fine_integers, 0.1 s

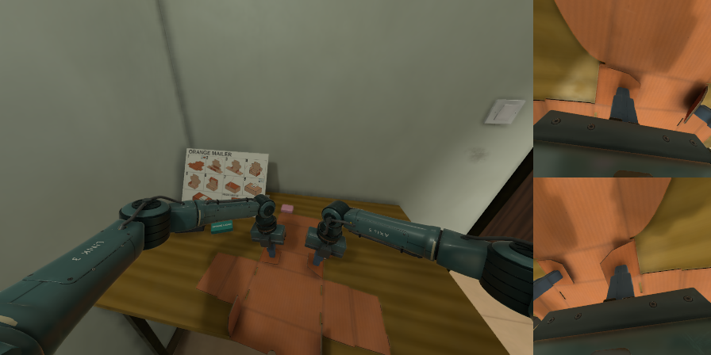R 523 -77 43, 0 12 -99, -11 -99 -12, 0. L 542 75 21, -2 -16 -99, -11 -98 16, 0. Base. Head 11 29. Camera 118 17 573, 86 16 -49, 18 -98 0
52296,-7741,4252,-30192,1656,32,0,54199,7498,2141,29777,-1599,-224,0,0,0,0,1839,5092

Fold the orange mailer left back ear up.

52004,-10975,7758,-30826,1694,72,0,54387,9107,4948,30242,-1627,-126,0,9,-10,-4,1839,5093
